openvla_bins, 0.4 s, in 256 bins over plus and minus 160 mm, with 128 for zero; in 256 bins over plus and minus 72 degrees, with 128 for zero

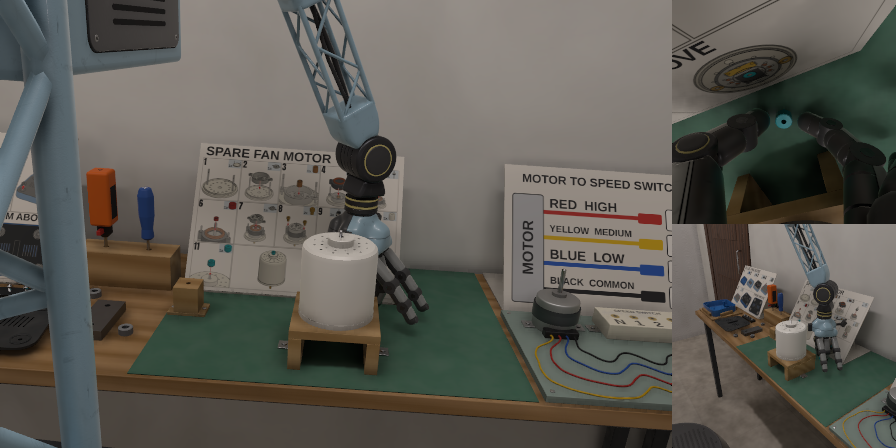R 32 144 1092, -7 95 31, 90 19 -40, 28, tips 0 -27 176, 30 125 157, 0 25 178, -30 125 156. Base. Camera 1285, 6 -95 -32

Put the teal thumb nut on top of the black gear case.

128 127 128 128 128 128 27 128 132 128 128 128 128 128 124 128 128 128 128 128 128 128
